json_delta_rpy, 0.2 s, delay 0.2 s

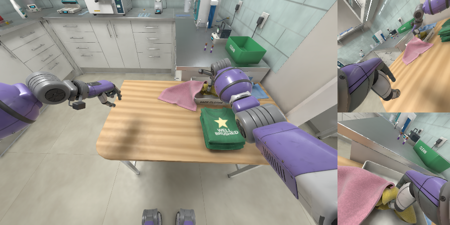R 722 -258 846, 0 0 -100, 91 -40 0, 7, tips 17 32 124, 15 63 125, 7 45 63, -10 43 56. L 516 236 942, 18 -11 -98, -85 49 -21, 13, tips 15 -27 124, 16 -67 126, 6 -43 74, -10 -40 66. Base. Head 0 52. Camera 161 0 1309, 62 0 -78, 0 -100 0

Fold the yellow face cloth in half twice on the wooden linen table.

{"right": {"position": {"x": 1.8, "y": -2.6, "z": -4.9}, "grip": 0.00}}
